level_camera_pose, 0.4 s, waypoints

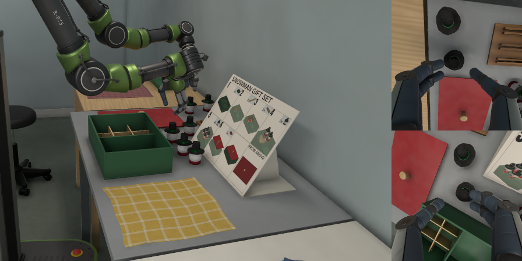R -48 493 1467, 1 94 34, 78 21 -59, 44, tips 0 -31 145, 12 30 147, -12 30 147. L 23 504 1803, 13 99 5, 36 0 -93, 45, tips 0 32 146, 12 -30 147, -12 -30 147. Base. Camera 636, 3 37 93, 100 -8 0
R488623617501594534578521441044t500500500i500500500m500500500 L506626701513599505536500407045t500500500i500500500m500500500 B500500500

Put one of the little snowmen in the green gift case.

R490628618485597521557526422045 L506626701513599504535500406045t500500499
